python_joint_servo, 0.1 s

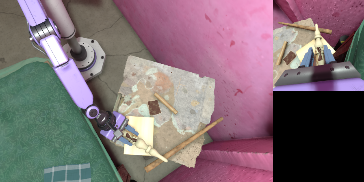R joints -27 -14 88 44 -103 -22 -97, 556 539 791, 24 68 -69, 94 -33 0, 36. Camera 591 559 1639, -25 -4 -97, -21 98 1
arm.servo_j([-0.465, -0.247, 1.541, 0.771, -1.806, -0.379, -1.696])
arm.gripper.move(0.036)

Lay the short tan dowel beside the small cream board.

arm.servo_j([-0.526, -0.245, 1.416, 0.929, -1.877, -0.299, -1.574])
